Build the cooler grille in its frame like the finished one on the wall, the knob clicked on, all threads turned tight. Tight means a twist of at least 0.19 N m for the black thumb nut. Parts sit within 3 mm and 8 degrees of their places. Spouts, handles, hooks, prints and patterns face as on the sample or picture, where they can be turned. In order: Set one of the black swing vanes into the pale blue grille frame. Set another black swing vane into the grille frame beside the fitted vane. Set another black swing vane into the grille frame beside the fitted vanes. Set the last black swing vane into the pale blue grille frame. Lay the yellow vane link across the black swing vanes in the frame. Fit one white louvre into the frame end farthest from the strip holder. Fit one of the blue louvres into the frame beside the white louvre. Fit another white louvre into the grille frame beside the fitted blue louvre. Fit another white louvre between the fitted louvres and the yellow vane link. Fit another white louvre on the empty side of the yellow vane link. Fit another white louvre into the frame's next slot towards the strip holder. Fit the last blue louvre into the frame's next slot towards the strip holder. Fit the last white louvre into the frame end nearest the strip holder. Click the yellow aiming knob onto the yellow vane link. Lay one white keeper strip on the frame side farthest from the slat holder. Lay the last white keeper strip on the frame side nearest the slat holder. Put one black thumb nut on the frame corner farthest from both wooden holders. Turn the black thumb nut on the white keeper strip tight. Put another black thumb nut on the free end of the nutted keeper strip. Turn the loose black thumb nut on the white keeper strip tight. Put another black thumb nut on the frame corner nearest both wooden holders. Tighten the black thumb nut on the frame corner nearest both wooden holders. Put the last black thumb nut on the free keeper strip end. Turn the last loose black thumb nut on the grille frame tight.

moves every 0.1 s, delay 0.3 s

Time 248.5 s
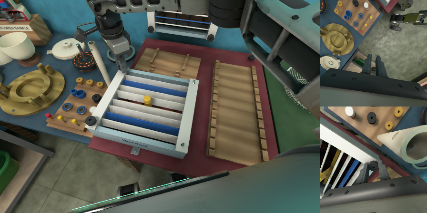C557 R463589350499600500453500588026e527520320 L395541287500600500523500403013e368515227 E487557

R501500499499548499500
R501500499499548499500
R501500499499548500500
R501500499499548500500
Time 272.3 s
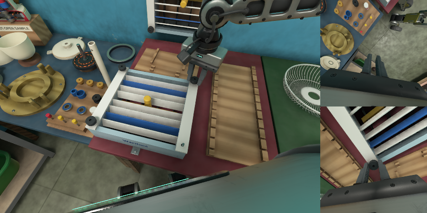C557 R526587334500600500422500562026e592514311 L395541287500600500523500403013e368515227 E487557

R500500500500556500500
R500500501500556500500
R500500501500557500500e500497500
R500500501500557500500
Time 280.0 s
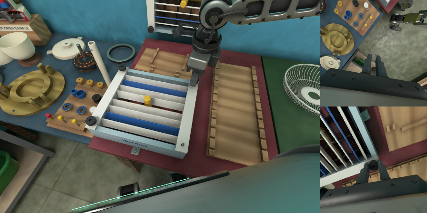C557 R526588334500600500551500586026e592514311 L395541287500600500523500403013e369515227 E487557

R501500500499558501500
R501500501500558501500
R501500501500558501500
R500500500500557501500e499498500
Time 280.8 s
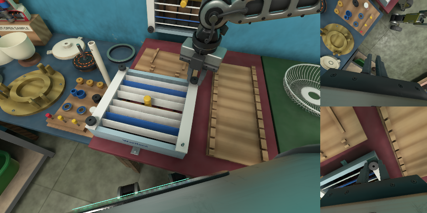C557 R526588334500600500582500443026e591513311 L395541287500600500523500403013e368515227 E487557

R500500501500553500511
R500500501501534500500
R500501500500513500500
hold
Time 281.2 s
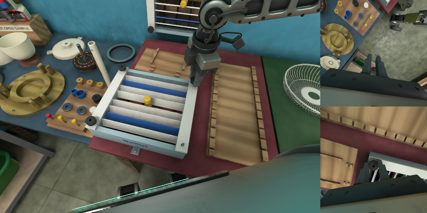C557 R526588334500600499513499401026e591512311 L395541287500600500523500403013e368515227 E487557

hold
hold
hold
hold
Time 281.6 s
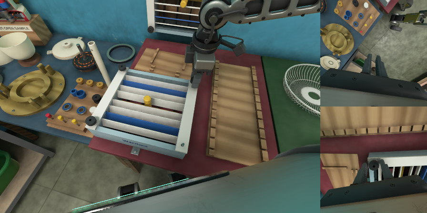C557 R526588334500600500493500400037e591512311 L395541287500600500523500403013e368515227 E487557

R500500500500477500500
R500499500500454500500
R501499500500445500500e502500499
R501500500500444500500
R500501500500443500500
R500500500500444501500e499499500
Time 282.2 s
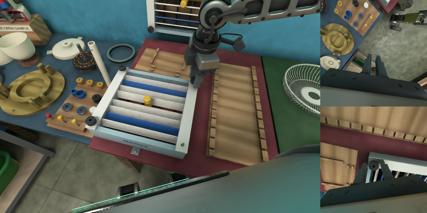C557 R526588334500600500525500403037e591512311 L395541287500600500523500403013e368515227 E487557

R500500500500444500500
R500500500501444500500
R500500500500443500500
R500500500500443500500
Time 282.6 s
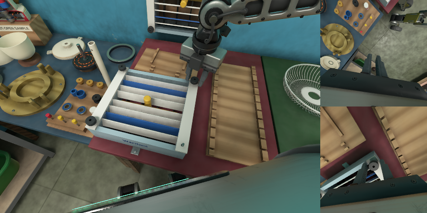C557 R526588334500600500588500452037e591513311 L395541287500600500523500403013e368515227 E487557

R500500500500444500500e500500500
R500500500500444500500
R500500500500444500500
R500500500500444500500
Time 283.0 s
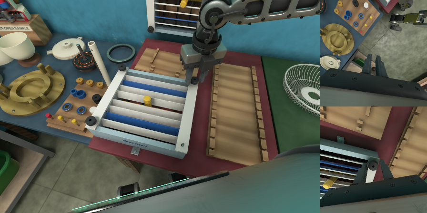C557 R526588334500600500595500532037e591514311 L395541287500600500523500403013e368515227 E487557

R500500500500443500500e500500500
R500500500500443500500
R500500500500444500500
R500500500500444500500e500501500
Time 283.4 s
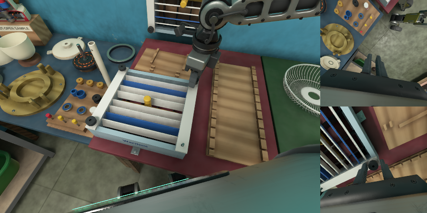C557 R526588334500600500542500591037e592514311 L395541287500600500523500403013e368515227 E487557

R500500500500443500500
R500500500500443500500
R500500500500444500500e500501500
R500500500500444500500
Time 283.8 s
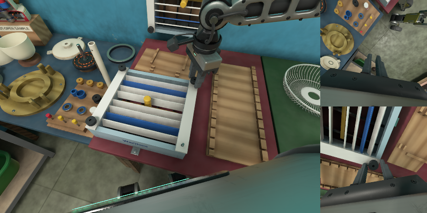C557 R526588334500600500462500592037e592515311 L395541287500600500523500403013e368515227 E487557

R500500500500444500500
R500500500500444500500e499498500
R500500500500443500500
R500500500500443500500
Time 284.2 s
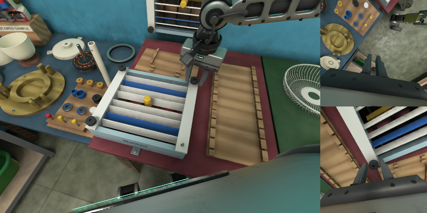C557 R526588334500600500406500535037e592515311 L395541287500600500523500403013e368515227 E487557

R500500500500444500500
R500500500500448499463
R500500500500466499500
R500500500500487500500
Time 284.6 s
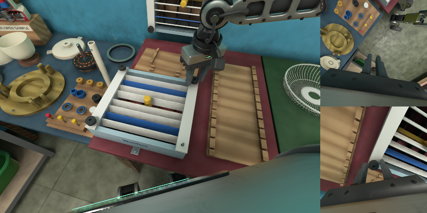C557 R526588334499600500411499454037e592515310 L395541287500600500523500403013e368515227 E487557

hold
hold
hold
hold
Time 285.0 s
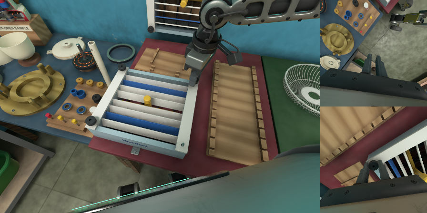C557 R526588334500600500444500417026e592516311 L395541287500600500523500403013e368515227 E487557

R500500501500523500500e500497500
R500500501500546500500
R500500501500556500500
R500500501500557500500e499497500
R501500501500557500500
R501500501500557500500
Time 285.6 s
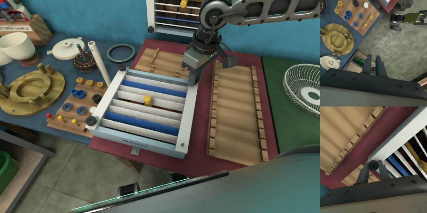C557 R526588334500600500421500439026e592516311 L395541287500600500523500403013e368515227 E487557

R501500501500557500500
R501500501500558500500e499497500
R501500501500558500500
R501500501500557500500
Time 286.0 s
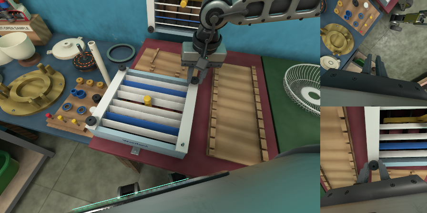C557 R526588334500600500401500515026e592515311 L395541287500600500523500403013e369515227 E487557

R501500501500557500500
R501500501500557500500e500499500
R501500501500557500500
R501500501500558500500
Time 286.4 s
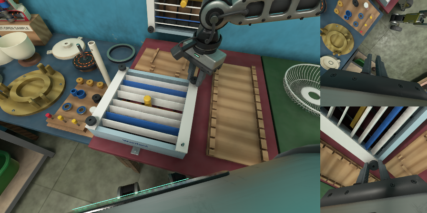C557 R526588334500600500444500583026e592514311 L395541287500600500523500403013e368515227 E487557

R501500501499558500500e499497500
R501500501499557500500
R501500501500557500500
R501500500500558500500
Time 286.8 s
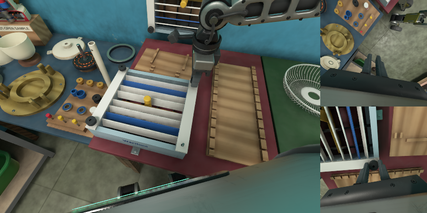C557 R526588334500600500523500597026e592515311 L395541287500600500523500403013e368515227 E487557

R501500500500558500500e499497500
R501500500500557500500
R501500500500557500500
R501500500500557501500
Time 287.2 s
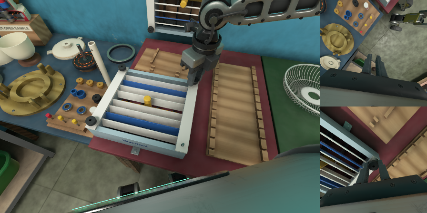C557 R526588334500600500587500549026e591514311 L395541287500600500523500403013e368515227 E487557

R501500500500556501500e500497499
R500500500500556500500
R500500500500557500500
R500500500500557501500
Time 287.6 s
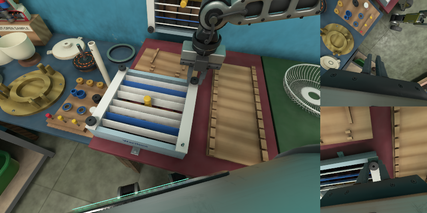C557 R526588334500600500595500469026e591513311 L395541287500600500523500403013e369515227 E487557

R500500501500556500500
R500500501500552500511e500497500
R500500501500534500500
R500501500500513500500
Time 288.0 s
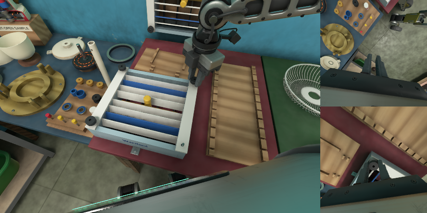C557 R526588334500600500542500409026e591512311 L395541287500600500523500403013e368515227 E487557

hold
hold
hold
R500499500500477500500
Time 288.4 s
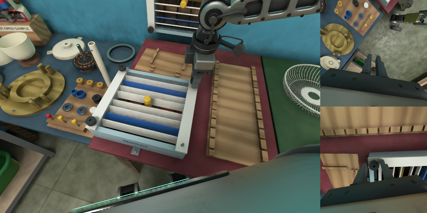C557 R526589334500600500493500400037e591512311 L395541287500600500523500403013e368515227 E487557

R500499500500455500500
R500500500500445500500e502499499
R500501499500444500500
R500500500500443500500
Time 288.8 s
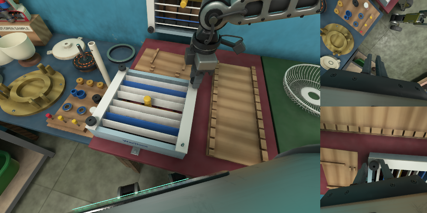C557 R526588334500600500515500401037e591512311 L395541287500600500523500403013e368515227 E487557

R500500500500443500500
R500500500500444500500e500500500
R500500500500444500500
R500500500500443500500
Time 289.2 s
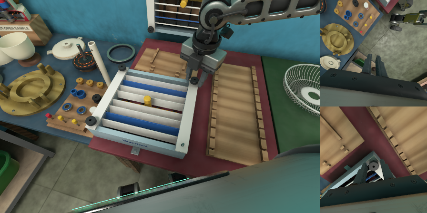C557 R526588334500600500582500443037e591513311 L395541287500600500523500403013e368515227 E487557

R501501500500443500500
R500500500500444500500e500499500
R500499500500444500500
R499499500500444500500
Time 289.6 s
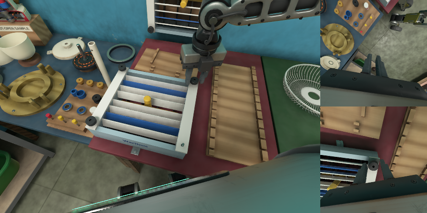C557 R526589334500600500598500522037e591514311 L395541287500600500523500403013e368515227 E487557

R500500500500444500500
R500501500500443500500e502499499
R500501500500443500500
R500500500500444500500
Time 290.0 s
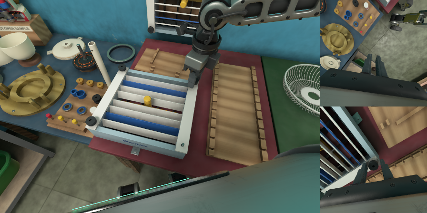C557 R526588334500600500551500586037e591514311 L395541287500600500523500403013e368515227 E487557

R500499500500444500500
R500500500500444500500e500500500
R500500500500443500500
R500500500500443500500
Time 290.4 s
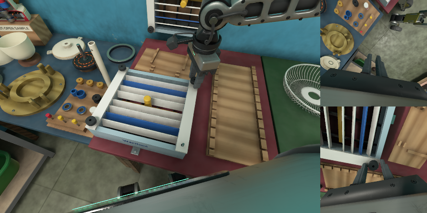C557 R526588334500600500471500596037e592514311 L395541287500600500523500403013e368515227 E487557

R500500500499444500500
R500500500500444500500e500500500
R500500500500444500500
R500500500500443500500
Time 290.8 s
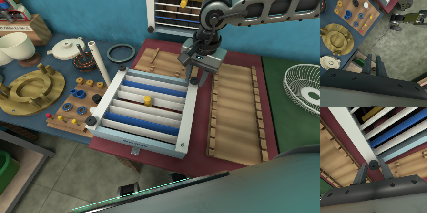C557 R526588334500600500410500544037e592515311 L395541287500600500523500403013e368515227 E487557

R500500500500443500500e500500500
R500500500500444500500
R500500500500448500463
R500500500500466500500
